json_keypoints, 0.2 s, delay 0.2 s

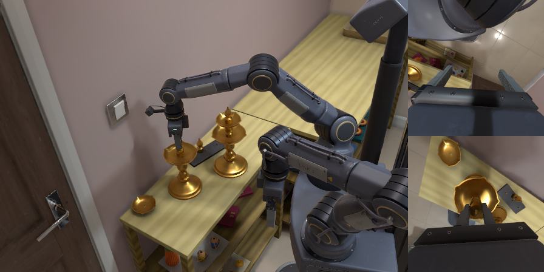R 600 -119 1010, 0 0 -100, 25 -97 0, 28. L 221 200 1102, 0 0 -100, 0 100 0, 110. Base. Camera 157 971 1970, 24 -74 -62, -97 -24 -7
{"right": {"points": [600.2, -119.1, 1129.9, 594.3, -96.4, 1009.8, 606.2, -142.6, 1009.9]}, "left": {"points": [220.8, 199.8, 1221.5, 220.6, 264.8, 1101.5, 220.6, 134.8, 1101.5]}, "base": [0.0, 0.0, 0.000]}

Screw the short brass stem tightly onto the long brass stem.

{"right": {"points": [601.3, -118.6, 1128.1, 594.1, -89.9, 1008.1, 608.2, -147.9, 1008.2]}, "left": {"points": [221.1, 199.4, 1221.5, 220.9, 264.5, 1101.6, 220.9, 134.5, 1101.4]}, "base": [-0.1, 0.2, 0.000]}
